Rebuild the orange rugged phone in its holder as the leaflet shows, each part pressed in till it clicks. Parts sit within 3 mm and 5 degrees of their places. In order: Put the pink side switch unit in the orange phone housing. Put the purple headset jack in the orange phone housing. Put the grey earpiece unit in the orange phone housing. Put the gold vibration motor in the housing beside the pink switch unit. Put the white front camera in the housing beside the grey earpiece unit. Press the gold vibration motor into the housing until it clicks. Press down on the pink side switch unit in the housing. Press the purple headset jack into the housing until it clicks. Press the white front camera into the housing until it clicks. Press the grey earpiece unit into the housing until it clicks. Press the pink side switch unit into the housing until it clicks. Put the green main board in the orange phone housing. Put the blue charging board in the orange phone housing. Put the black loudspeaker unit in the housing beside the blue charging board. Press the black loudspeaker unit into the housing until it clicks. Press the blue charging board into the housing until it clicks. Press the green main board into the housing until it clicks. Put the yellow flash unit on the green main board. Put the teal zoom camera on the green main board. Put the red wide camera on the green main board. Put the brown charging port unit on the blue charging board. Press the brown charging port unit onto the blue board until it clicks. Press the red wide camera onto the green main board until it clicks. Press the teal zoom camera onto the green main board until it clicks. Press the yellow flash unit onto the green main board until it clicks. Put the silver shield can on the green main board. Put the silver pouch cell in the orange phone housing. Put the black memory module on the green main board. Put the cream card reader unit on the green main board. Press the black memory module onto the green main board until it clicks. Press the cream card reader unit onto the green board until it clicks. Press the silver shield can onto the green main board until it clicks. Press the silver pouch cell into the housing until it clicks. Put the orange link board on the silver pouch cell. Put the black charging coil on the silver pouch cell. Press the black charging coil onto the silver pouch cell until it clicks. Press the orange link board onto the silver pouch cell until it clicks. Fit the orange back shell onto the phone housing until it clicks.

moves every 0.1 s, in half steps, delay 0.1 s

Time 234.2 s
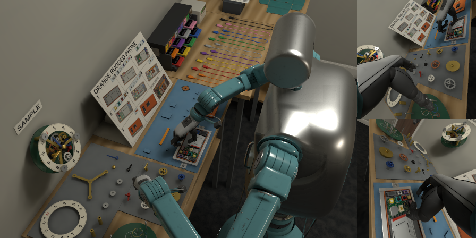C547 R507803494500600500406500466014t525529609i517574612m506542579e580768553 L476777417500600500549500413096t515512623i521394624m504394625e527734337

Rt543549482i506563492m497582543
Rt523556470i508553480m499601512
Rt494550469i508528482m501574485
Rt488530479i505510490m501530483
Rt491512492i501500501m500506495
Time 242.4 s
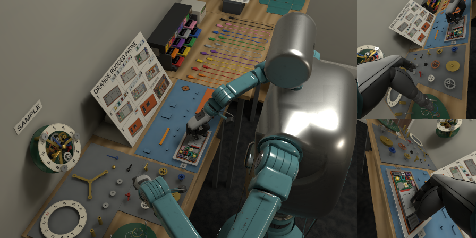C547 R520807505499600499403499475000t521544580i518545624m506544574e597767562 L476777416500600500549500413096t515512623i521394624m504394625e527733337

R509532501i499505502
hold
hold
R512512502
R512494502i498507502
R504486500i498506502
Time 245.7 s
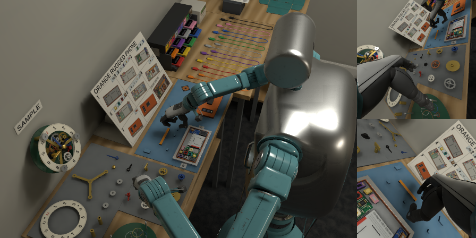C547 R497804518501600500402501520017t517524607i517570608m506544574e582769554 L475777417500600500549500413096t515512623i521394624m504394625e527734337

R468514517501524502500i501495500
R479514511501518502500t500504500i500496500
R487512505500510500500t499495500i500497499m500500499
R494506502500506500500t500497500i500499500m500499500
R498502501t500502500
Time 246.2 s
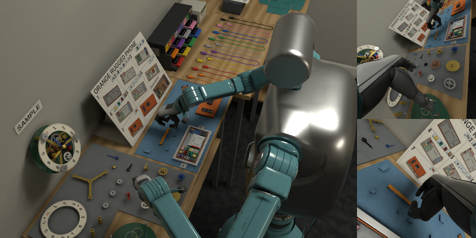C547 R490807521501600500407501538010t517528606i518562608m506544574e576770548 L475777417500600500549500413096t515512623i521394624m504394625e527734337

Rt500502499i500498499
Rt500501500i500499500
Rm500501500
Rt500502499i500498499m500501499
Rt500501500i500500499m500501500
Rt501502500i500501500
Rm500500501
R500506500
R499516498501498502500
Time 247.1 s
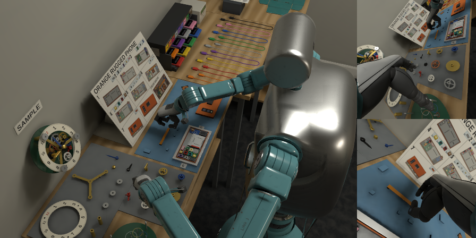C547 R490807521501600500407501538006t518532606i518562607m506544574e576770548 L476777417500600500549500413096t515512623i521394624m504394625e527734337

R499524498
R500526500
R500524500
R500520500
R500514500
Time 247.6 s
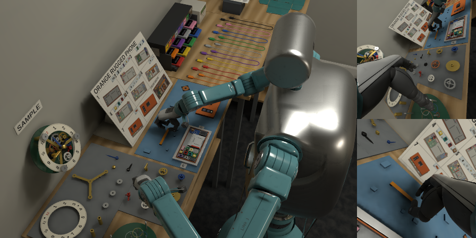C547 R490813521500600500407500537005t518532606i518562608m506544574e578771547 L476777417500600500549500413096t515512623i521394624m504394625e527734337

R500508500
R500506500e497496503
hold
hold
R500500500
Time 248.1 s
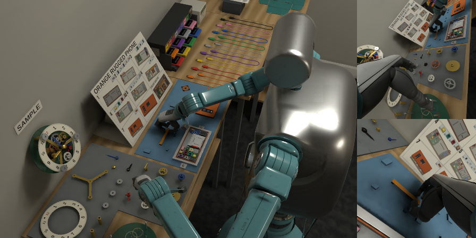C547 R490815521500600500407500537005t518532606i518562608m506544574e578771547 L476777417500600500549500413096t515512623i521394624m504394625e527734337

hold
Rt499505500i500495500
hold
Ri501495500
Ri500495500
Rt500497499i500499499
Rt501500499i501498498m500500497
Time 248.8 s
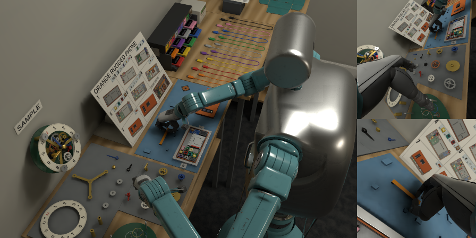C547 R490815521500600500407500537000t517536607i518557609m506544574e578771547 L476777417500600500549500413096t515512623i521394624m504394625e527734337

hold
Ri500498499m500500497
Rt500502499m500500497
Rm500500497
Ri500498500m500500497
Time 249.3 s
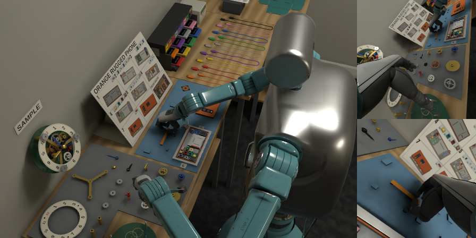C547 R490815521500600500407500537000t518535606i519556607m506544570e578771547 L476777417500600500549500413096t515512623i521394624m504394625e527734337

R500496500m500500497
R500490500
R508484499
R524478495t500503499i500497499
R545472488
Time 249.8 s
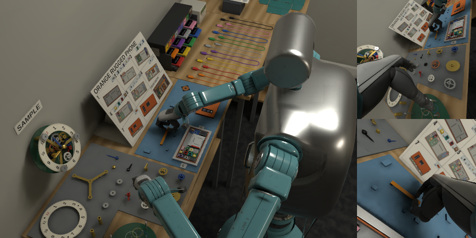C547 R491812521500600500407500537000t518535606i519556608m507544567e579771548 L475777417500600500549500413096t515512623i521394624m504394625e527734337

R568468481
R583472477
R585486476
R576496480e544506512
R559502485
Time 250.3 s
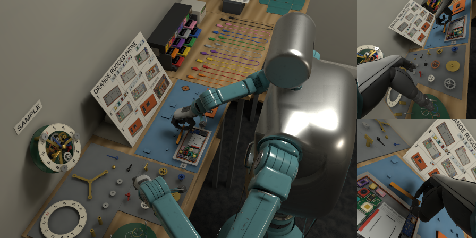C547 R508806516499600500407499537000t517535606i518556608m507544566e589773551 L476777417500600500549500413096t515512623i521394624m504394625e527734337

R539502490
R523504493
R511504495
hold
hold
